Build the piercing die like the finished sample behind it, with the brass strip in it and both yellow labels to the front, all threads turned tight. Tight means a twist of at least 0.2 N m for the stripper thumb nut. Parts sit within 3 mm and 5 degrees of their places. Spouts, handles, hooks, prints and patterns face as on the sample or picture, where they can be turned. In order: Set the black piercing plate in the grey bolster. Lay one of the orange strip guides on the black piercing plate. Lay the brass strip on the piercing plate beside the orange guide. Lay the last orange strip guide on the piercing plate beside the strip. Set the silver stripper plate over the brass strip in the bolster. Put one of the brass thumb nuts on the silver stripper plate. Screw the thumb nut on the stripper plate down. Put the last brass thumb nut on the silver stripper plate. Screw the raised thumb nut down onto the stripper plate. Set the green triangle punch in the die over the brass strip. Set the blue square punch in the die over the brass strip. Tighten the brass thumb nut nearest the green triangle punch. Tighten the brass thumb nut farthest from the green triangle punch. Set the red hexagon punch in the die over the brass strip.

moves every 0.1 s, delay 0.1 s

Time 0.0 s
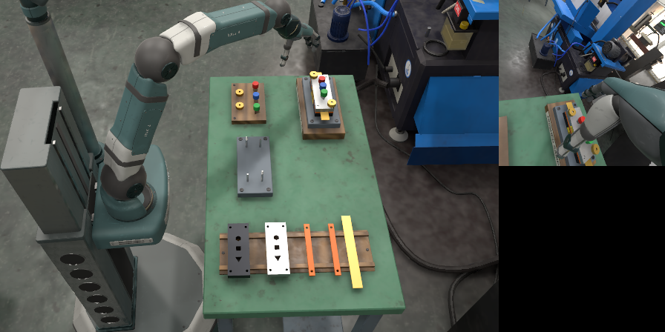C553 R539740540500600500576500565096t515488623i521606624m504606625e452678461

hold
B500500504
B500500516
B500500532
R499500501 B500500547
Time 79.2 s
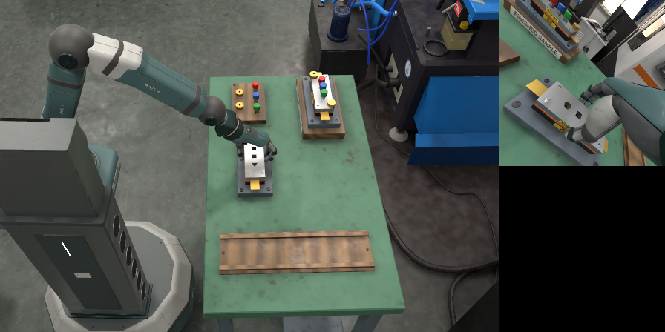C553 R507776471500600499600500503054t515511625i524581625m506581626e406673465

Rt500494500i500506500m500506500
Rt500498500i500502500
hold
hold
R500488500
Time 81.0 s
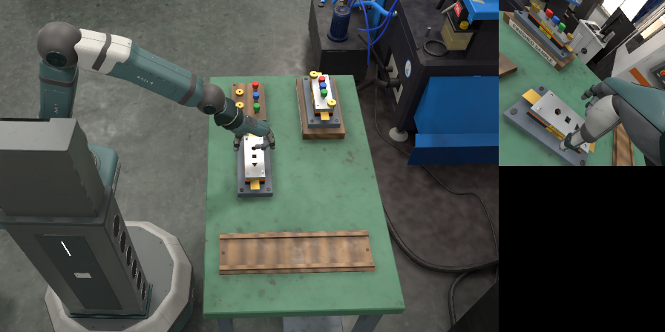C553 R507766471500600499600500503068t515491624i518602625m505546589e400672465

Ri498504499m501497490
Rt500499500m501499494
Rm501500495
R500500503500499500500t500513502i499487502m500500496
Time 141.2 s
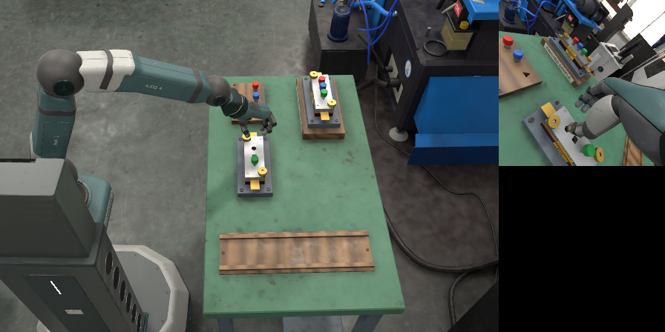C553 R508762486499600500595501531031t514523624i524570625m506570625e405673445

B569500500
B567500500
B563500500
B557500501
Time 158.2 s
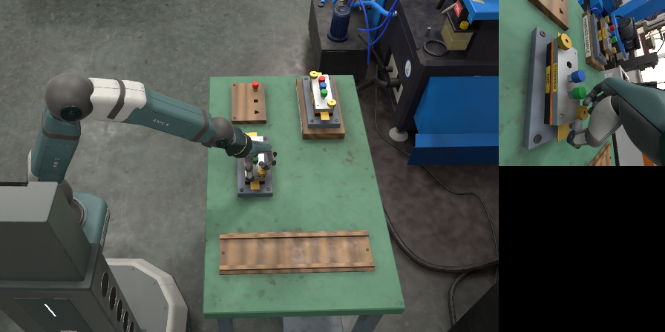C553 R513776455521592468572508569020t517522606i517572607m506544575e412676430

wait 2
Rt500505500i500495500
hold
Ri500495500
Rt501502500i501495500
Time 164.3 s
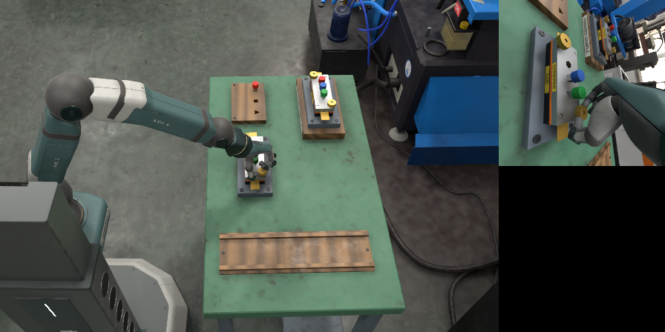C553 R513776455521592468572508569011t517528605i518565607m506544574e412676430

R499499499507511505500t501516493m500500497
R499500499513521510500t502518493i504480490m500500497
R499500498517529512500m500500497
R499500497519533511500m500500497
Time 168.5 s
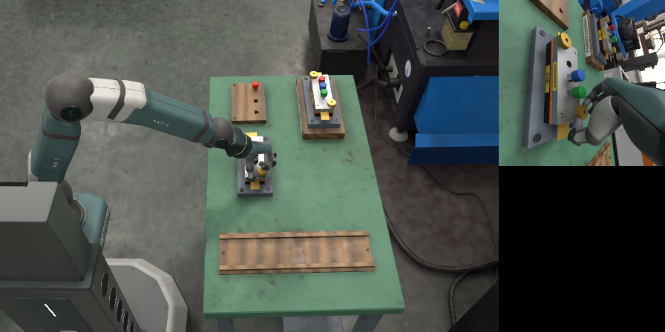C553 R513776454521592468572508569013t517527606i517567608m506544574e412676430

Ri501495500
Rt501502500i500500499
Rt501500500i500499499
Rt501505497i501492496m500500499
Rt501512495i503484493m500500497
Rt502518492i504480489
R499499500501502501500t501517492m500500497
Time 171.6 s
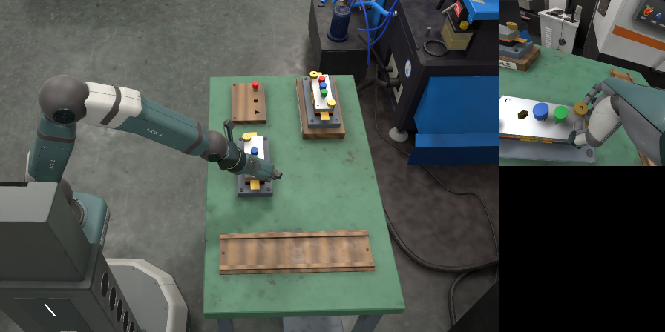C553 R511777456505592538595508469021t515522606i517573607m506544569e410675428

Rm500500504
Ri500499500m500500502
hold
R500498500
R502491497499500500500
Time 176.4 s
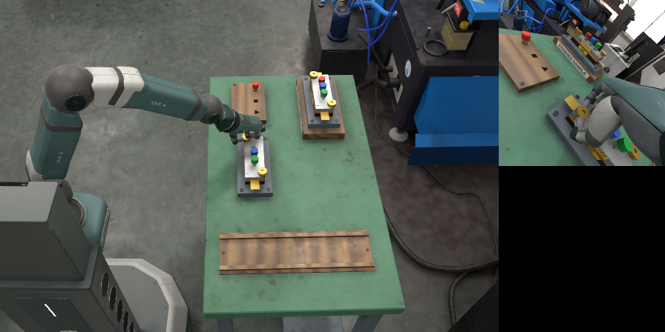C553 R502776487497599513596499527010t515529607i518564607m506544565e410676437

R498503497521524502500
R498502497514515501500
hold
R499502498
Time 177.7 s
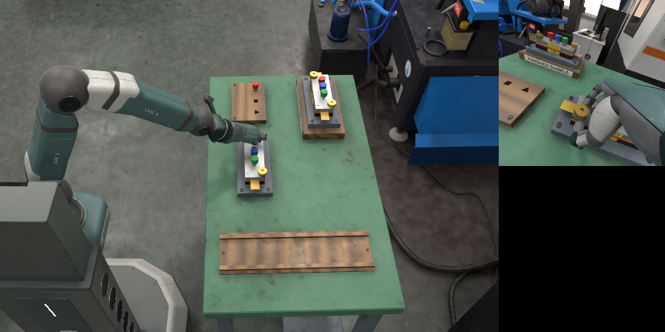C553 R501777487503591542600500493020t513522608i517570608m506544565e408675435

Rm500500506
Rm500500505
Rm500499504
Rm500500502
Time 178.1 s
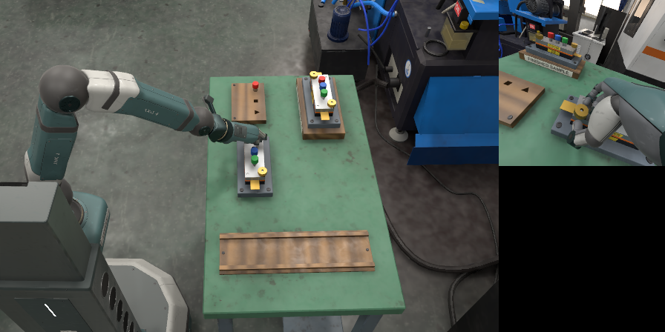C553 R501777487503591542600500493021t516522607i517572608m506544573e408675435

hold
R500500500499499500500
R500499501491491500500
R501499501482481500500
R501499501477474498500
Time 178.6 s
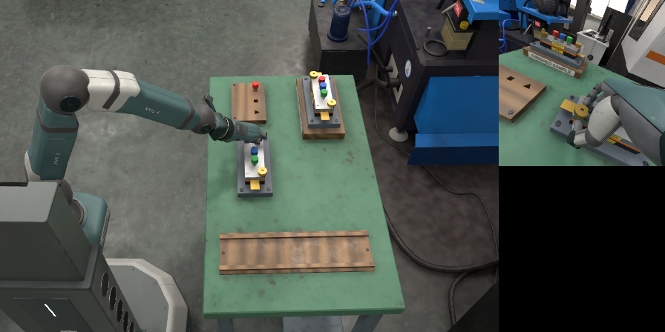C553 R501777487500594534600500502021t516522607i517572608m506544574e408675435

R501499502476470496500
R500499502477468493500
R500499502478466490500
R500499502479466487500
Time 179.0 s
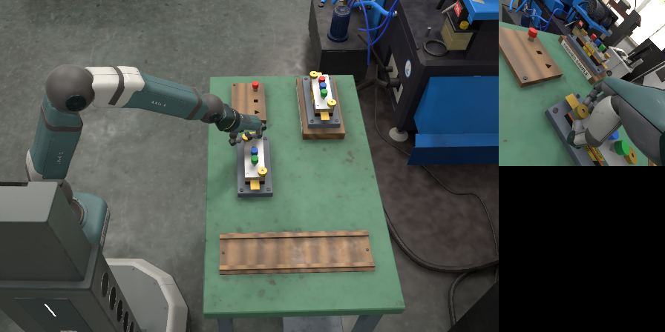C553 R502777486500600500590500544021t516522607i517572608m506544574e410677437

R499500502480467485500
R498500502483471484500
R498500502486475484500
R499500501492485489500
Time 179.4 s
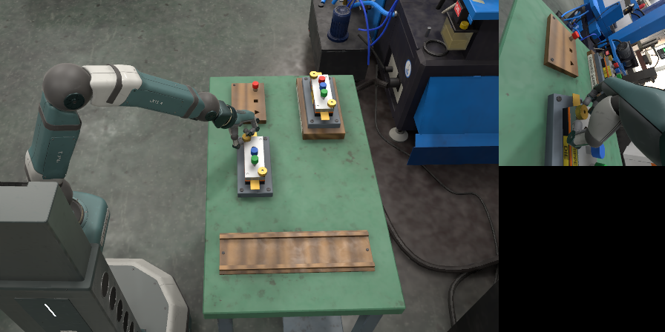C553 R502776486527594479561500579021t516522607i517572608m506544574e409676438

Rt501505500i501495500
hold
Ri500495500
Rt500502500i500495500
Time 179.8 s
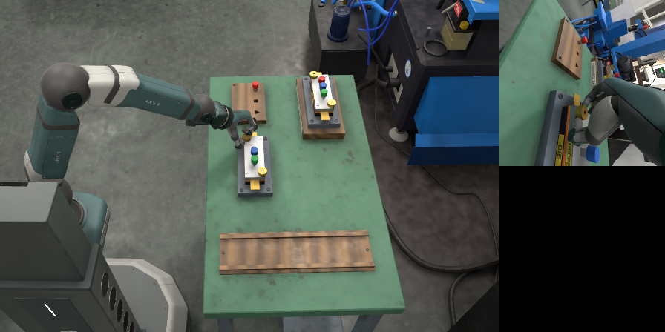C553 R503776486535591478554500584015t517526607i518568608m506544574e408676438

Ri500495500
Rt500502500i500500499
Rt500499499i500499499
Rt500506497i501492496m500500499
Rt501513494i503485493m500500497
Rt502518492i504482490
R500499500501501501500m500500497
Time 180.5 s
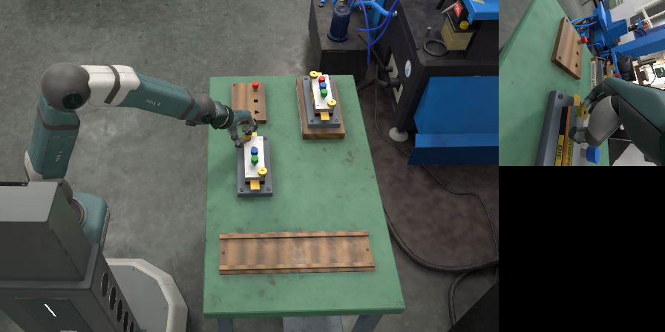C553 R503776486535591478554500584010t517528606i518564607m506544573e408676438

R500500499505510507500t502518492i504481490m500500497
R501500499511520514500t502516493i504482491m500500497
R501500498516527517500t503518491i504480489m500500497
R501500497518531516500m500500497
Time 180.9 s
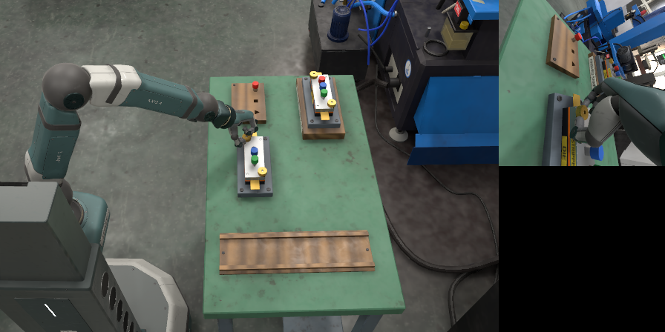C553 R502776486519597482569500573010t515529606i518564607m507544568e410677438

R501500496520533514500i504481490m500500497
R500500496522534511500m500500497
R500501495523534509500
R499502494523532507500t506518490m500501498
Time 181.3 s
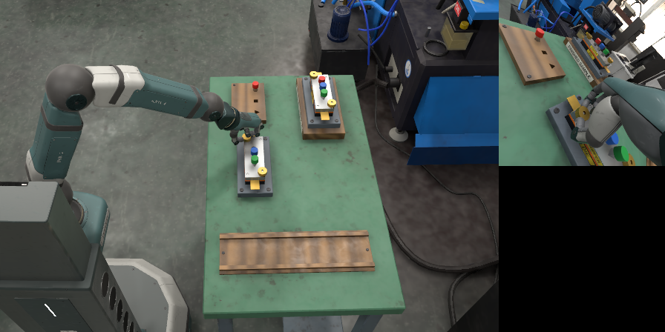C553 R501776487499600505592499539010t514529607i518564608m507544565e410677437

R499502494523529504500
R498503494522525502500
R498503494514516501500
hold
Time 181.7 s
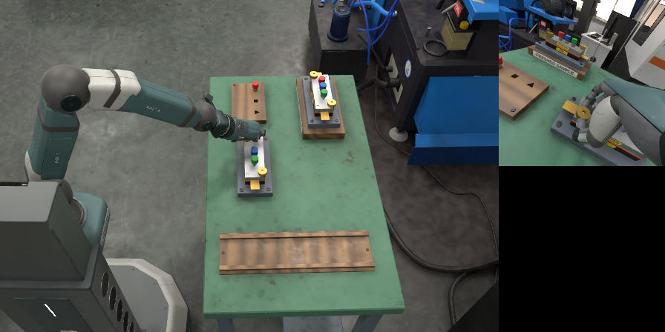C553 R501776488503592540600499496009t512530606i518564608m507545563e408675436

R500501496501502501500
hold
hold
Rt505513495i503485493
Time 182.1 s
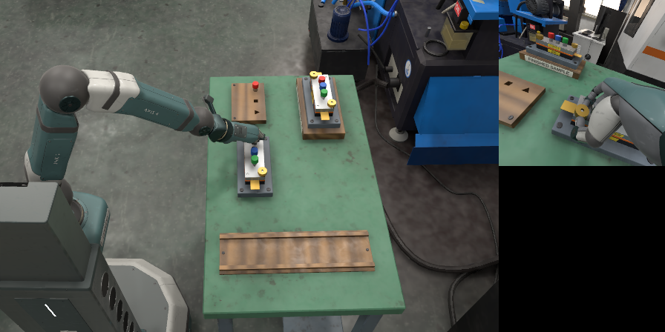C553 R501777487503591542600500493009t515530606i518564608m507545563e408675435

Rt502505498i501494498
Rt500499500i500501500
R500500499t499496500i499503500
Rt499494500i499504499
Rt500492501i499506499m500499505
Rt501495500m500498507
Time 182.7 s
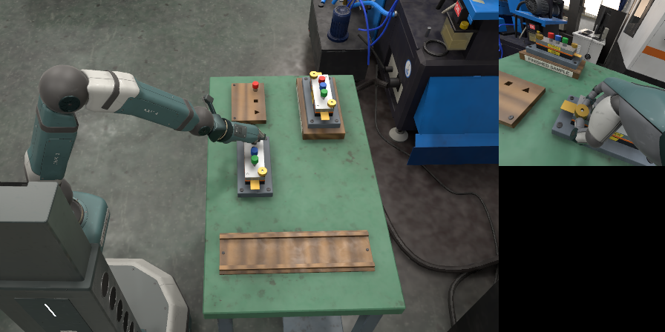C553 R501777487503591542600500493015t515526606i517567608m507545563e408675435

Rt502498500m500499507
Rm500500506
Rt501501500i500499500
Ri500499500m500500503
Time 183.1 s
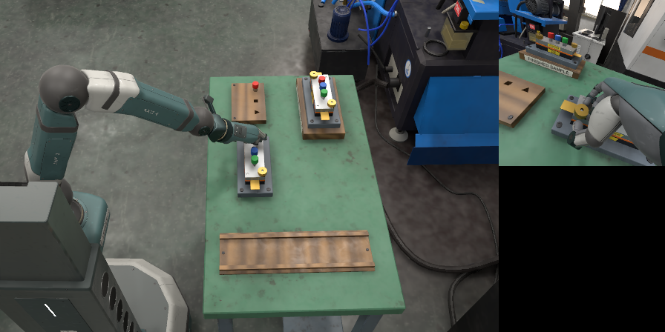C553 R501777487503591542600500493021t516522606i517572607m507543572e408675435

hold
hold
R501499501491490500500
R501499501481480500500
R501499502477473498500
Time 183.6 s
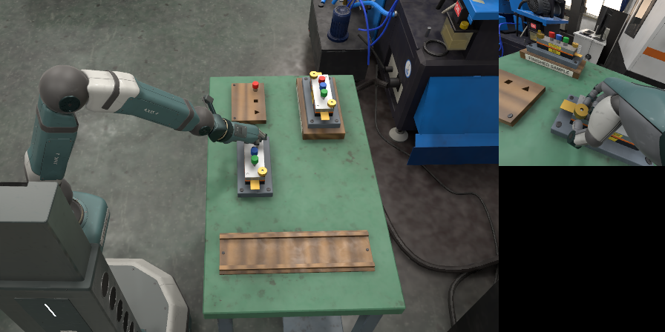C553 R501777487501593537600500497020t516522606i517571607m507543574e408676435

R500499502477470496500
R500499502477468493500
R500499502478466490500
R500499503479466487500
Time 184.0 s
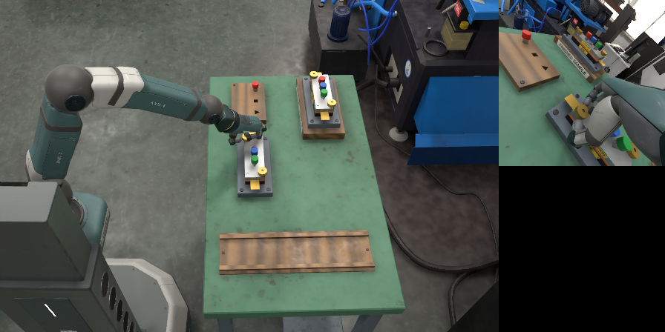C553 R502777486500600500590500544020t516522606i517571607m506543574e410677437

R499500502480467485500
R498500501483471484500
R498500501486475484500
R499500501492485489500
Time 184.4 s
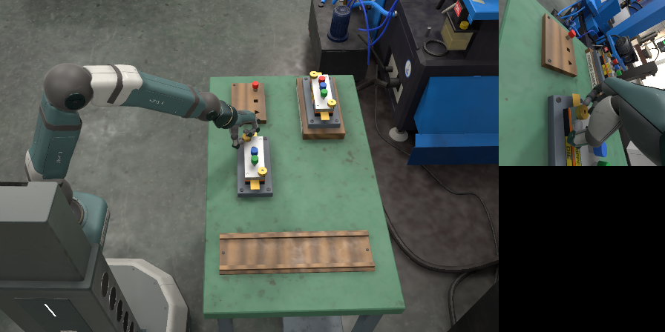C553 R502776486523595481565500576020t516522606i517571607m506543574e409676438

R500500501497494496500t501504500i501495500
hold
Rt501504500i501495500
Ri500496500
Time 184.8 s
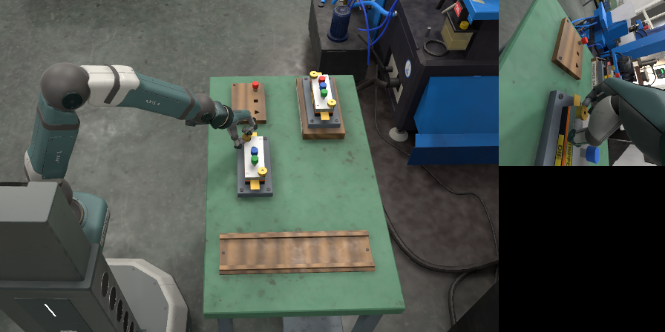C553 R502776486535591477554500584015t517525606i517568607m507543574e408676438

Rt500502500i500495500
Rt500502500i500501500
R499500500500500500500t500501499i501497499
Rt501509496i502490495m500500497
R500501500t501515493i503483491
Rt502517492i503482490m500500497
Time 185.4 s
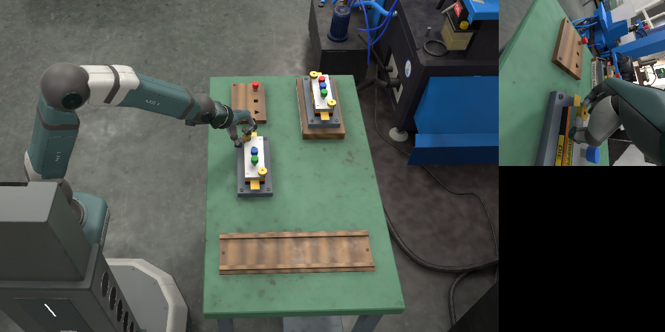C553 R502776486535591478554500584010t517528606i518564607m507543574e408676438

R500500499501502501500t502519492i504481490m500500497
R500501499506510507500m500500497
R500501500511520514500i501480489m500500497
R502500498516527517500m500500497
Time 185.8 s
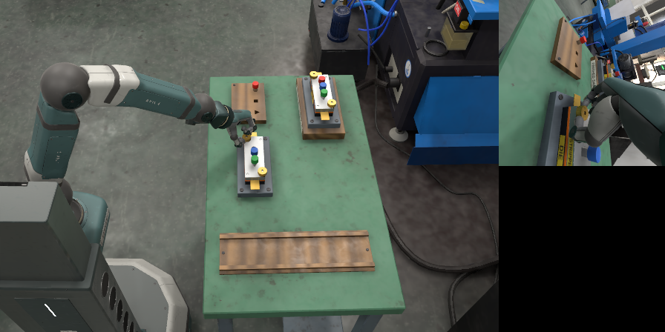C553 R502776486531593479558500581010t516529606i517565608m507543569e408676438

R502501498518531516500
R501501497521534514500t506519490m500500497
R501501496522535512500
R500502494523535509500
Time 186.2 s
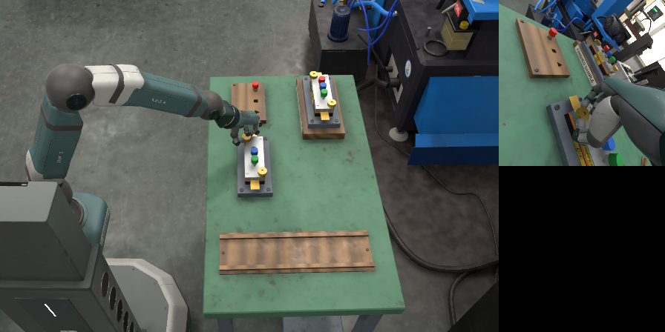C553 R501776487503600496586499551010t512529607i518564608m507543566e410677438

R500502493524533507500t508519490i503481490m500501498
R499502493524530505500
R499503492522526503500t505518490
R498502492514517502500
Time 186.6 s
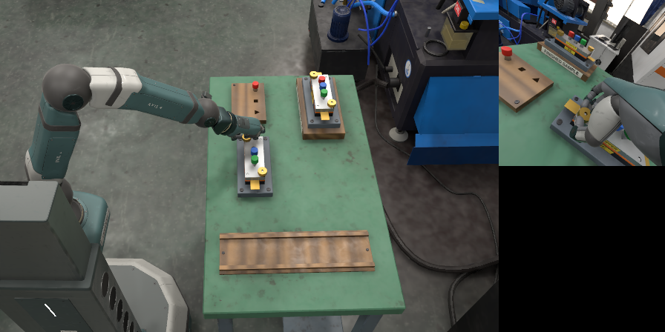C553 R501776489499595530600498508009t517530607i519563607m507544563e409676436

R498502492
hold
R498502492501502501500
hold
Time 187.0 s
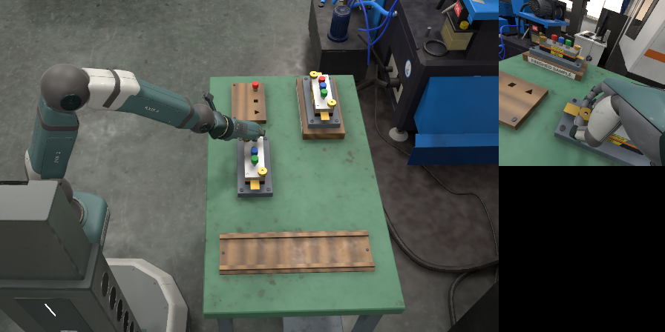C553 R502776489504591541600499495008t517530607i519562608m507544563e408676436

hold
Rt501514494i501487493
Rt500505498i500495498
Rt499499500i500501500
Rt499497500i501504500
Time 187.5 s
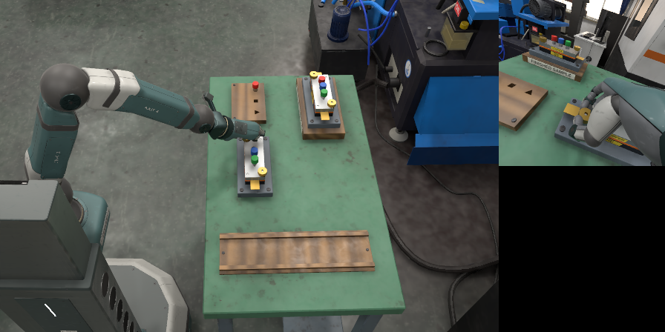C553 R502776489504591541600498494009t519529607i519562608m507544563e408675436

Rt498495500i499506500
Rt497492500i498508499m500499505
R499500503t498492500m500500506
Rt500498499i499504500m500500506
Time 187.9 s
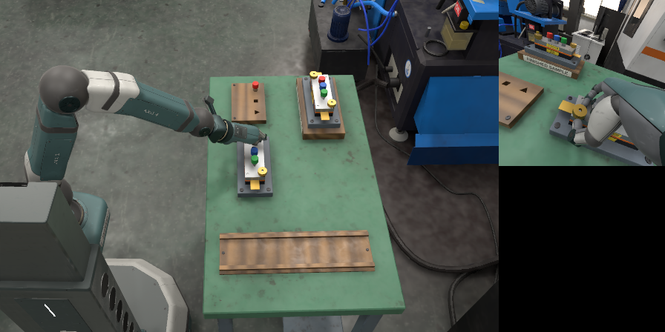C553 R502777487504591542600500492019t516522608i518570608m507544566e408675435

R499500501m500500506
Ri500499500m500500505
hold
hold
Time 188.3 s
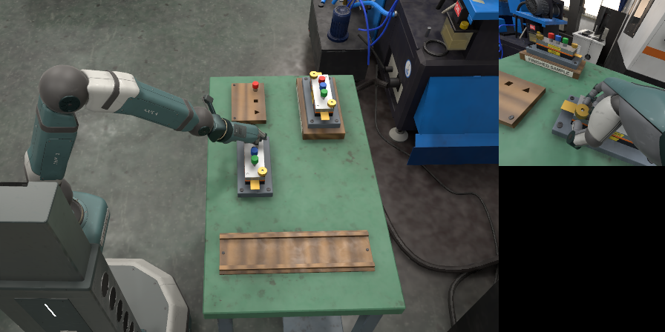C553 R501777488503591542600500493021t517522607i517572608m507544573e408675435

R501500499
R501500499498498500500m499500501
R501499500490490500500
R501499501482481500500m500500501
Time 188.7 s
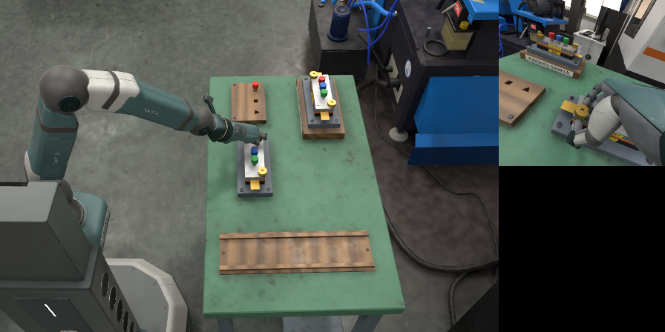C553 R501777487502592540600500495020t517522607i517571608m506544574e408675435

R501499501478474498500
R501499502477470496500
R500499502477468493500
R500499502478466490500
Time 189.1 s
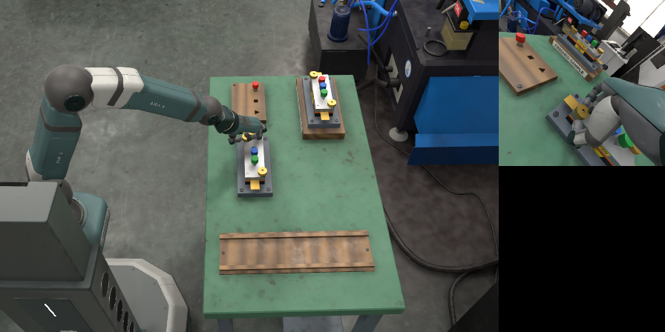C553 R501777487498600508594500533020t517522607i517571608m506544575e410676437

R499500502479466487500
R499500502481468486500
R499500501483471484500
R499500501486475484500
